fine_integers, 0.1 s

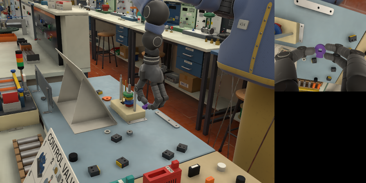R 677 -15 124, 0 0 -100, -17 99 0, 25, tips 0 -26 159, 15 22 160, -15 22 160. Base. Camera 1208 800 567, -47 -80 -37, -87 49 3
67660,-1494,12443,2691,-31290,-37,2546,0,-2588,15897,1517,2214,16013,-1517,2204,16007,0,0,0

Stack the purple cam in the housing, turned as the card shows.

67512,-5114,16314,7412,-30486,78,1100,0,-1690,15497,1517,1568,15759,-1517,1547,15764,0,0,-2
